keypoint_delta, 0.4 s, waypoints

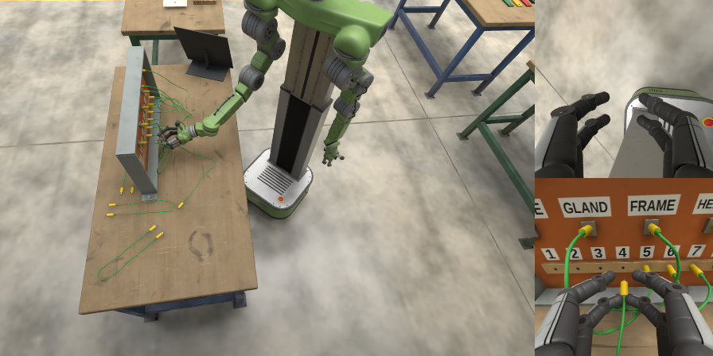R -419 1166 852, -94 30 -15, -16 0 99, 22, tips 18 -19 146, 18 19 147, -18 9 143, -18 -9 143. L 540 1541 1029, 25 96 15, -57 27 -77, 40, tips 18 28 147, 18 -28 147, -18 -28 147, -18 28 147. Base. Camera 2112, 7 87 49, 100 -8 0

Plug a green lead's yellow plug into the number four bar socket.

R481500494501503498500503507t500500500i500500500m500484492r500515492 L501500501496501495501499503t500500500i500500500m500500500r500500500 B500500500
